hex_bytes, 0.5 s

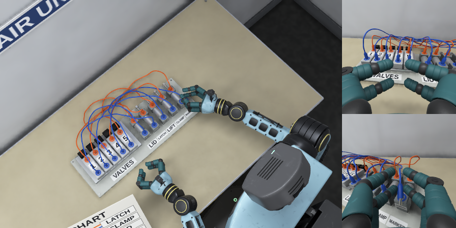R -16 1595 625, -92 15 36, 38 17 91, 12, tips 19 -13 131, 19 15 132, -19 15 131, -19 -10 130. L -177 1580 341, -72 18 67, 68 0 73, 16, tips 19 16 109, 19 -16 109, -19 -16 109, -19 16 109. Base. Camera 1703, -4 94 33, 100 4 0

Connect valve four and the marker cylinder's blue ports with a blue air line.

7897E881783743F8F2E4A800800800800800800800800800800800800800800800800800800DB3800800800800800800800800800800800800800800800
